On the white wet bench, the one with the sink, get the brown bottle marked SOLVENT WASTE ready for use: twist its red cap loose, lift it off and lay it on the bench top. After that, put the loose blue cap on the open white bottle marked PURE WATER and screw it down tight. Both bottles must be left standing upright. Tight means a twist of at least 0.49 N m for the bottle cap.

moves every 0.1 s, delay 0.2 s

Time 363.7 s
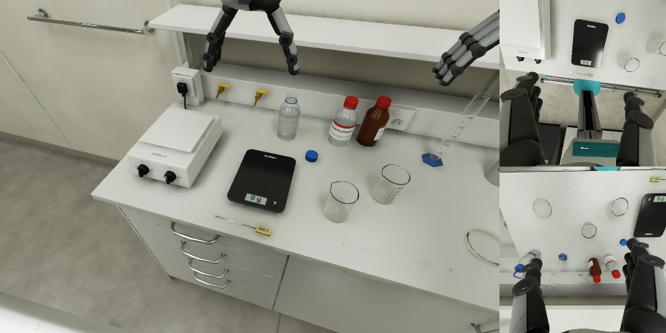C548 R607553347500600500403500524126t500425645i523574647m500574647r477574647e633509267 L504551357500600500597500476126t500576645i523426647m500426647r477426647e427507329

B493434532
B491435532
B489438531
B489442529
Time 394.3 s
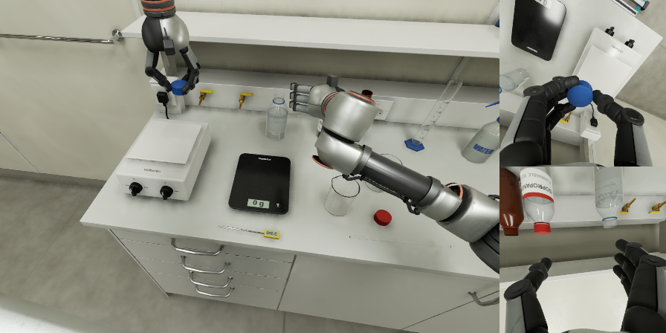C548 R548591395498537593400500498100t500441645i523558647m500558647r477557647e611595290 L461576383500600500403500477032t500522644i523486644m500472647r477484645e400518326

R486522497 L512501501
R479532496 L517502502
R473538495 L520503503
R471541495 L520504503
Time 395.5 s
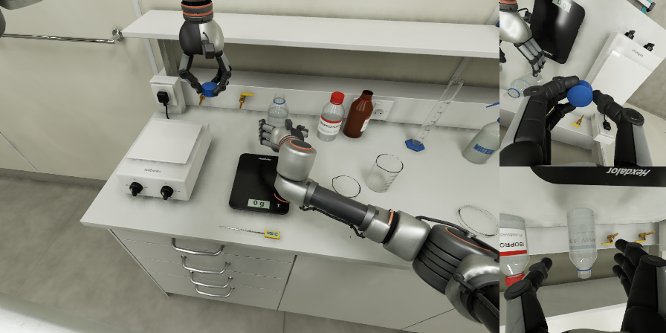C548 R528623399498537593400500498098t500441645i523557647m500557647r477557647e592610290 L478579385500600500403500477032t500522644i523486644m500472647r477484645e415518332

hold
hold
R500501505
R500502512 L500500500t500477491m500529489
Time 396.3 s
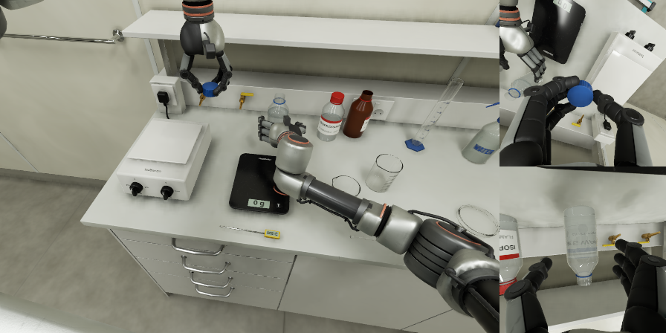C548 R528626409498537593400500498098t500441645i523557647m500557647r477557647e587608293 L479579386500600500403500477032t500522644i523486644m500472647r477484644e415518332

R499506525t500508500i500493500m500493500r500493500
R500504516t500511500i500489500m500489500r500489500
R500502509t500510500i500489500m500489500r500489500
R500501504t500507500i500489500m500489500r500489500
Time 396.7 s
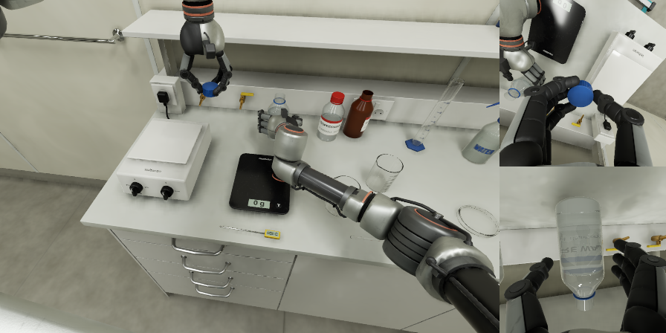C548 R528628419498537593400500498091t500445645i523553647m500553647r477553647e579605297 L479579386500600500403500477032t500522644i523486644m500472647r477484644e415518332

Rt500505500i500489500m500489500r500489500
Rt500505500i500489500m500488500r500488500
Rt500507500i500488500m500498500r500488500
Rt500496500i500492500m500502500r500502500
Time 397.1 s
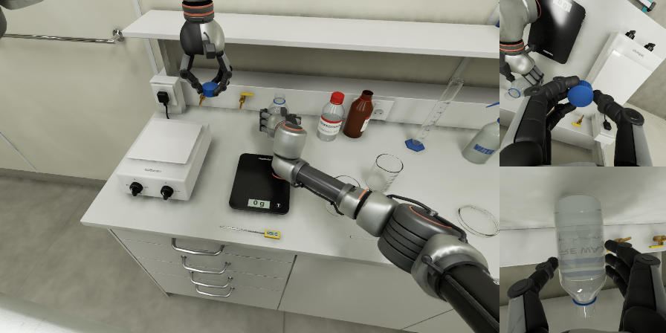C548 R528629421498537593400500498070t500453645i523539647m500540647r477539647e577604298 L479579386500600500403500477032t500522644i523486644m500472647r477484644e415518332

Rt500510499i500496499m500495499r500496499
Rt500524497i500491498m500488498r500490498
Rt500534494i500486497m500482497r500483497
Ri500485497m500484497
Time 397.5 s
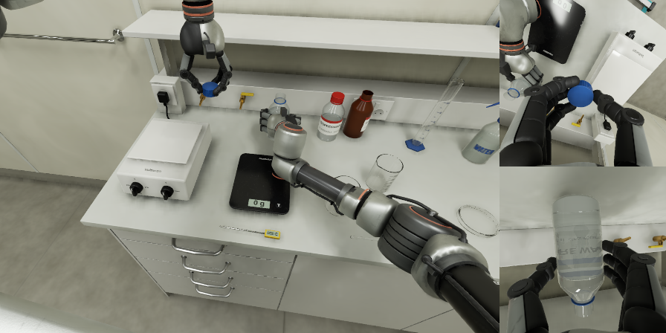C548 R528629421498537593400500498067t500454645i523536647m500539647r477537647e577604298 L479579386500600500403500477032t500522644i523486644m500472647r477484644e415518332

Rt500533493i500481496m500480497r500480496
hold
R500499500r500480496
R500495500t500533492
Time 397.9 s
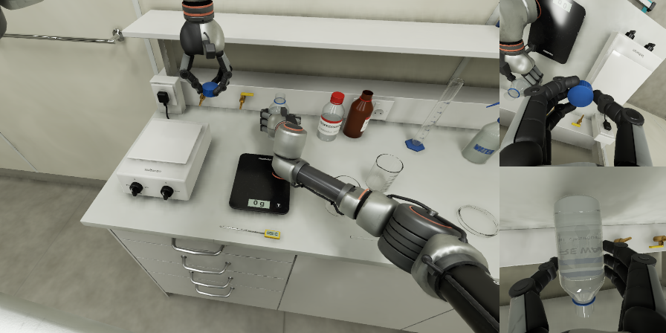C548 R528629421498537593400500498065t500456645i523535647m500538647r477537647e577604298 L479579386500600500403500477032t500522644i523486644m500472647r477484644e415518332

R500489499
R498482495
R495478489 L501499499
R491479479e513498499 L506500498
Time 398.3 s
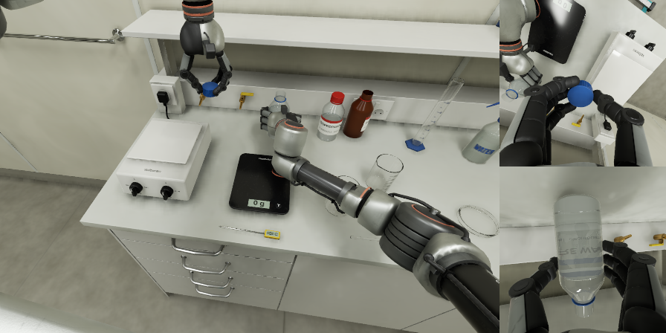C548 R528626421498538593400500498064t500456645i523535647m500538647r477536647e578603298 L479579385500600500403500477032t500522644i523486644m500472647r477484644e415518332

R488484470e514503496 L513502499
R484492462e511510492 L525505500
R482498457 L536507500
R480499455 L543508500
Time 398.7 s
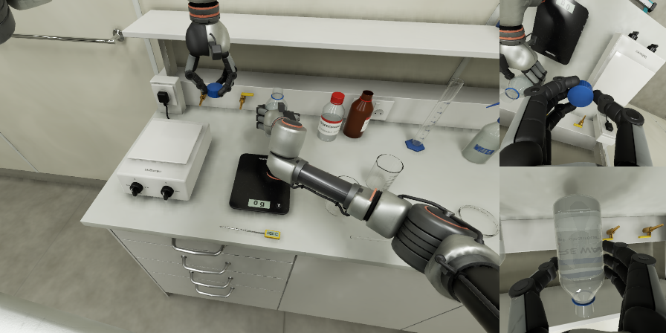C548 R523619408498538593400500498064t500456645i523535647m500538647r477536647e584605296 L485580386500600500403500477032t500522644i523486644m500472647r477484644e420519333

R481500455 L546509499
R483499461 L543510499
R486499469 L536513499
R490499481e499504497 L525515500
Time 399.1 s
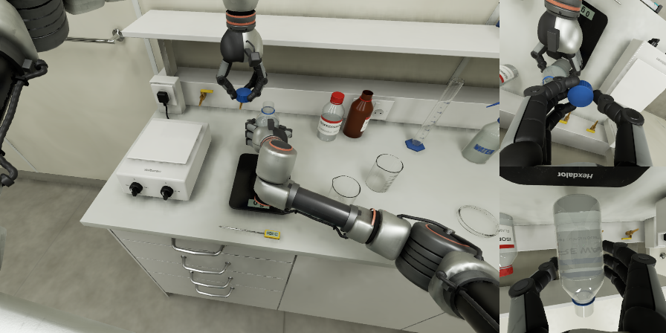C548 R514619390498538593400500498064t500456645i523535647m500538647r477536647e585612290 L504585385500600500403500477032t500522644i523486644m500472647r477484644e436522337

R494499490 L514515500
L506512500
L501508500
R500499499 L500503499
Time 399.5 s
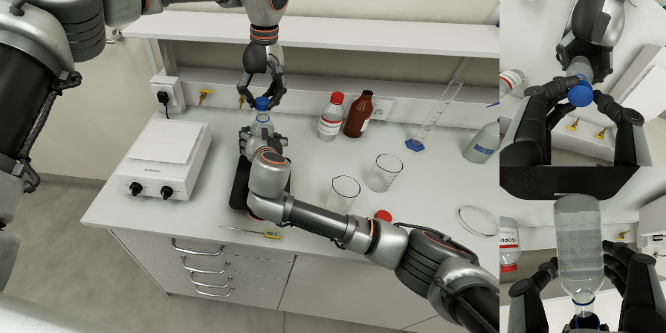C548 R512619384498538593400500498064t500456645i523535647m500538647r477536647e585613289 L511591385500600500403500477032t500522644i523486644m500472647r477484644e443525338

hold
hold
hold
L500500501
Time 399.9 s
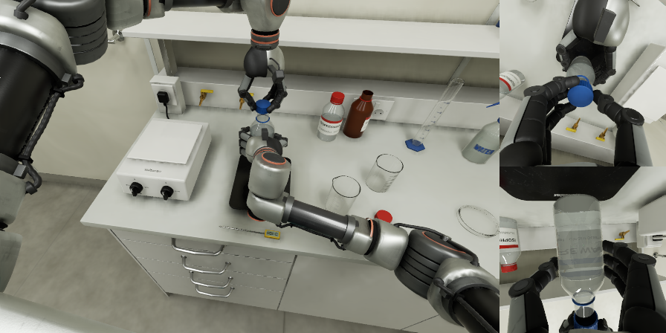C548 R512619384498538593400500498064t500456645i523535647m500538647r477536647e585613289 L512592385500600500403500477032t500522644i523486644m500472647r477484644e443526338

L500501501
L501503501
L501504501
L501505501
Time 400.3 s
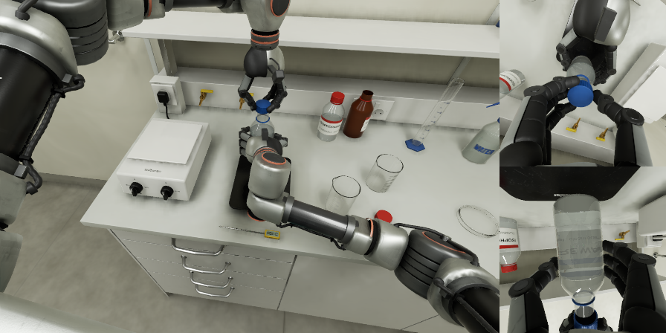C548 R512619384498538593400500498064t500456645i523535647m500538647r477536647e585613289 L512592386500600500403500477032t500522644i523486644m500472647r477484644e443526338

L500505500
L500505500
L500504500
hold
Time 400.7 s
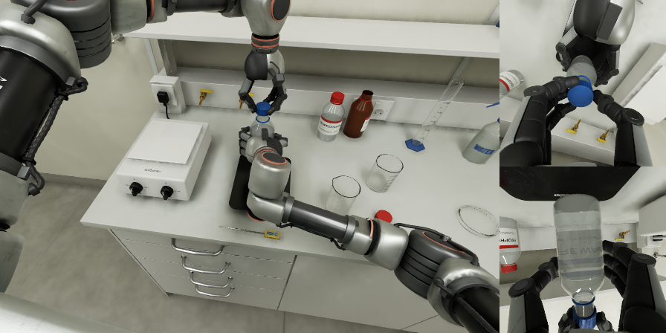C548 R512619384498538593400500498064t500456645i523535647m500538647r477536647e585613289 L512595386500600500403500477032t500522644i523486644m500472647r477484644e444528339

L500500499
hold
hold
hold
